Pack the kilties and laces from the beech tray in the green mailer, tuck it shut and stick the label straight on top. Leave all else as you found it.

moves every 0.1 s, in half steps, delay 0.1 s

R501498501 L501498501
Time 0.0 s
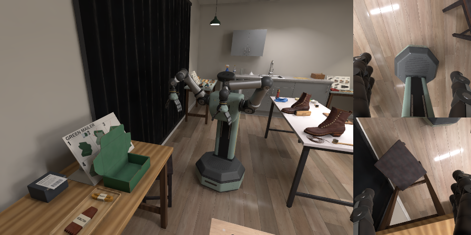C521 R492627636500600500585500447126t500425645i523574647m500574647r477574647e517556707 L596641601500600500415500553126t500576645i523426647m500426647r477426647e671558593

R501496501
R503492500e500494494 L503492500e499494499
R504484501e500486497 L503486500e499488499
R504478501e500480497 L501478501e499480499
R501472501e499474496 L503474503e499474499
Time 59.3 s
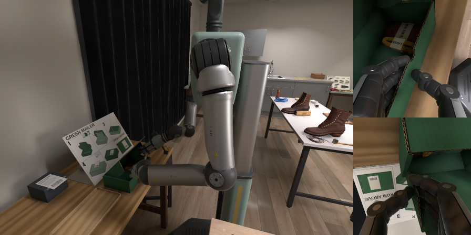C521 R454644484416554500493489401000t500495643i523503644m500511647r477511647e530582552 L455660447472568568594535503003t500508643i523487647m500487647r477487647e539591364

Lt500516501i500489500m500489500r500490500
Lt500516501i500489500m500488500r500489500
Lt500514501i500488500m500488500r500488500
Lt500513500i500488500m500488500r500488500
Lt500513500i500488500m500488500r500488500
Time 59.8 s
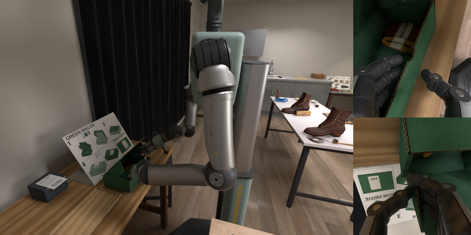C521 R454644484416554500493490401000t500495643i523503644m500511647r477511647e530582552 L455660447472568568594535503035t500526645i523474647m500473647r477474647e539591364

Li500492500m500493500r500492500
Li500496500m500497500r500496500
Li500499500
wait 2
L501498499
hold
L501490499
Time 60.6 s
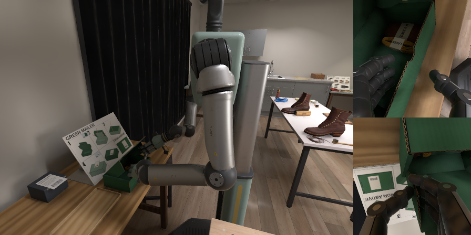C521 R454644484416554500493490401000t500495643i523503644m500511647r477511647e530582552 L455660447472568568594535503057t500538645i523463647m500463647r477463647e539591364

L500476500
L500462497
L501454496
L508454494493506510500
L513458493478518529500
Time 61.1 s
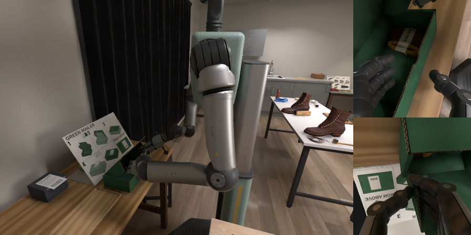C521 R454644484416554500493490401000t500495643i523503644m500511647r477511647e530582552 L455653446472568568594535503057t500538645i523463647m500463647r477463647e540590362

L514466494463532545500
L514474494450544555500
Rt500504498 L511480497443552556500
L507482501440558553500
L501482504442560549500
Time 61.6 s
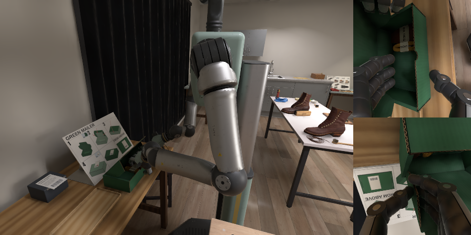C521 R454644484416554500493490401000t500495644i523503644m500511647r477511647e530582552 L458645444462577552567561458057t500538645i523463647m500463647r477463647e543587354

L497482509441562546500
L493484516441566544500
L488488521443570542500
L475498532450566541500
L458516540457558539500
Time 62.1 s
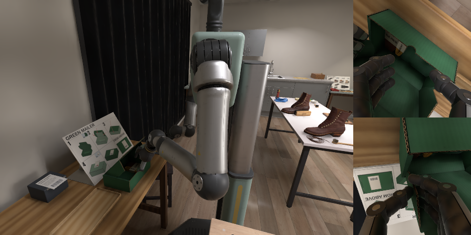C521 R454644484416554500493490401000t500494644i523503644m500510647r477510647e530582552 L456641448454582535499538408057t500538645i523463647m500463647r477463647e526585349

L456530543471542530500
L464536537486520517500
L474538533496508507500
L478536532499502501500
L481534529
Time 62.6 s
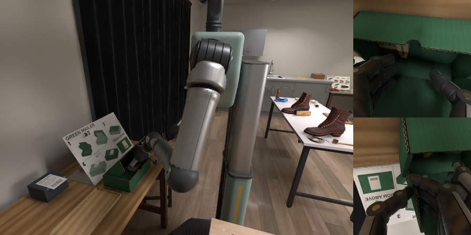C521 R454644484416554500493489401000t500494644i523503644m500510647r477510647e530582552 L446649458446578532463512408057t500538645i523463647m500463647r477463647e509586357

L482534530
L486526523
L493512510
hold
L501498499
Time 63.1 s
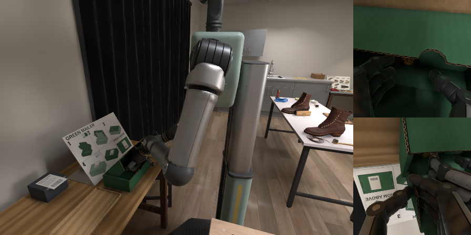C521 R454644484416554500493489401000t500494644i523503644m500510647r477510647e530582552 L441656464446578532463512408057t500538645i523463647m500463647r477463647e507589366

hold
L499502504
L495512511
L489518517
L488520519
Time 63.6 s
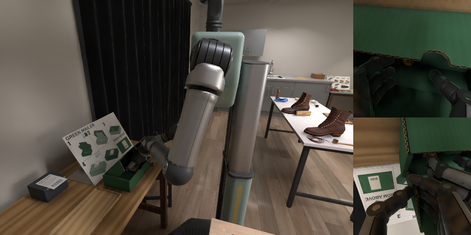C521 R454644484416554500493490401000t500494644i523503644m500510647r477510647e530582552 L440657465446578532463512408057t500538645i523463647m500463647r477463647e507589367

L490520513
L495516509
L496514504
L496512504
L497510503
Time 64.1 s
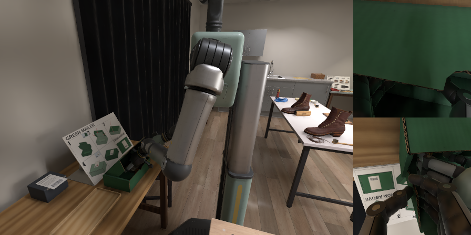C521 R454644484416554500493489401000t500494644i523503644m500510647r477510647e530582552 L438663469446578532463512408057t500538645i523463647m500463647r477463647e505590372

L500506500500498500500
hold
L500506497499500501500i500501501
hold
hold
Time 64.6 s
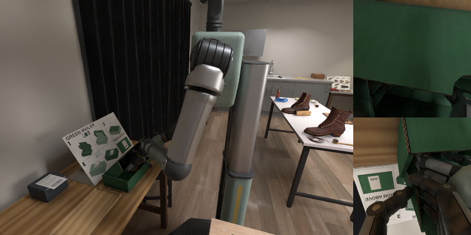C521 R454644484416554500493490401000t500494644i523503644m500510647r477510647e530582552 L437663469446578533463513408057t500538645i523463646m500463647r477463647e505590373

L498504490
L497504483
L495506479i500503501
L495506479i500506500
Rr500492496 L500504483i500508500
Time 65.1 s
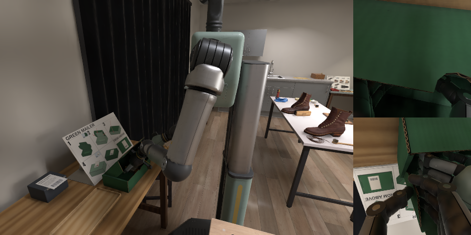C521 R454644484416554500493490401000t500494644i523503644m500510647r477510647e530582552 L436663467446578533463514408057t500538645i523458647m500463647r477463647e506590371

Li500509499
Li500509499
Li500509499
Li500509499
L501498496
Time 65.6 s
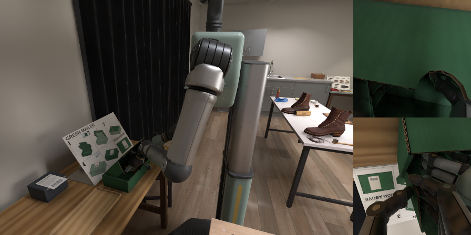C521 R454644484416554500493490401000t500494643i523503644m500510647r477510647e530582552 L436663466446578533463514408057t500538645i523461647m500463647r477463647e506590370

L501492496i500508500
L501492496
Li500499500
Li500495500
hold
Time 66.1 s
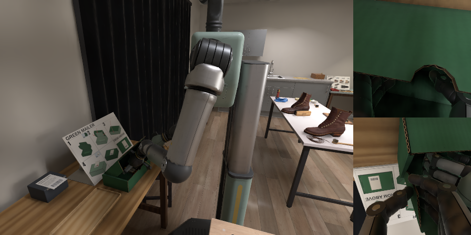C521 R454644484416554500493490401000t500494644i523503644m500510647r477510647e530582552 L436662465446578532463512408057t500538645i523469646m500463647r477463647e506590370

Li500496500
hold
L501498501
hold
hold
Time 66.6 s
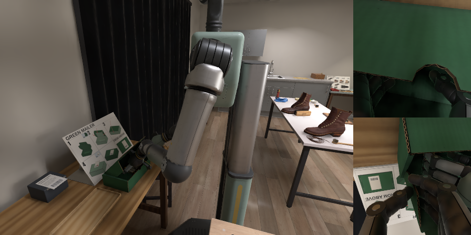C521 R454644484416554500493490401000t500494644i523503644m500510647r477510647e530582552 L436662465446578532463512408057t500538645i523464646m500463647r477463647e506590370

hold
Lt500494500i500494500m500494500r500494500
Lt500492500
Lt500488498i500494500m500494500r500494500
Lt500488497i500494500m500494500r500494500
Lt500488497i500495500m500494500r500494500
Lt500489496i500496500m500495500r500495500
